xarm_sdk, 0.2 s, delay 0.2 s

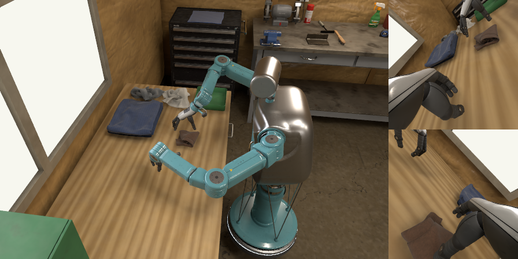R 536 -69 907, 0 0 -100, 99 16 0, 96, tips 15 -8 124, 22 103 125, 4 102 126. L 619 240 903, 0 0 -100, -57 82 0, 31, tips 15 -24 124, 21 -70 125, 4 -70 125. Base. Camera 291 1210 1979, 11 -76 -64, -99 -15 1
right.set_servo_cartesian([535.8, -68.6, 907.4, -179.8, -0.2, 99.4])
right.set_gripper_position(847)
right.move_thumb(15.3, -8.4, 124.2)
right.move_index(21.5, 102.5, 125.2)
right.move_middle(3.9, 102.0, 125.7)
left.set_servo_cartesian([618.9, 239.8, 902.6, 180.0, -0.1, -144.9])
left.set_gripper_position(276)
left.move_thumb(14.7, -23.9, 124.2)
left.move_index(20.8, -69.9, 125.3)
left.move_middle(3.7, -70.1, 125.1)
base.move(0.0, 0.0, 0.0)

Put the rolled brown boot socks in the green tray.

right.set_servo_cartesian([514.9, -52.4, 884.3, -179.7, -0.2, 92.8])
right.set_gripper_position(845)
right.move_thumb(15.3, -9.4, 124.2)
right.move_index(21.5, 102.4, 125.3)
right.move_middle(3.9, 103.6, 125.7)
left.set_servo_cartesian([618.8, 239.6, 902.3, 180.0, -0.1, -144.9])
left.set_gripper_position(278)
left.move_thumb(14.9, -23.7, 124.2)
left.move_middle(3.8, -69.4, 125.1)
base.move(-0.1, 0.0, 0.0)
